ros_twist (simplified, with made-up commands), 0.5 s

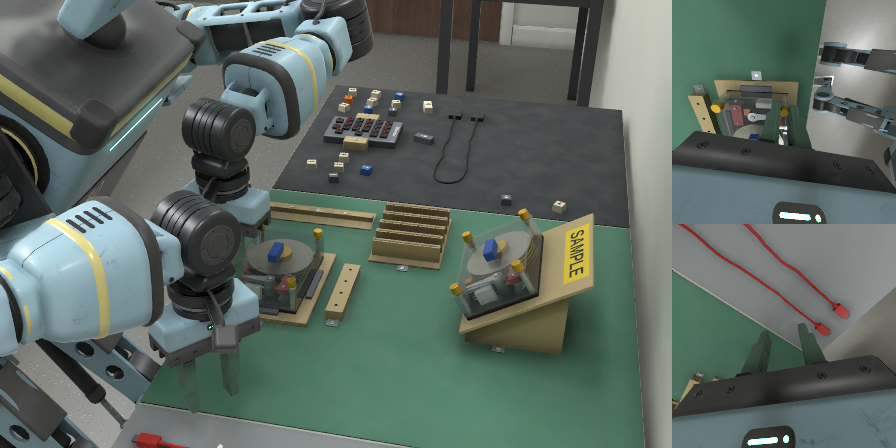R 390 -317 72, 0 0 -100, -65 -76 0, 39. L 324 -65 65, 1 0 -100, -98 19 -1, 11. Base. Camera 715 -1060 765, -20 83 -51, 97 23 0

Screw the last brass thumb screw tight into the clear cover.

right_twist: {linear: {x: 0.000, y: 0.000, z: 0.000}, angular: {x: 0.00, y: 0.00, z: 0.00}}
right_gripper: {position: 0.039}
left_twist: {linear: {x: -0.001, y: 0.000, z: -0.001}, angular: {x: 0.02, y: 0.01, z: -2.24}}
left_gripper: {position: 0.000}
cmd_vel: {linear: {x: 0.000, y: 0.000}, angular: {z: 0.000}}
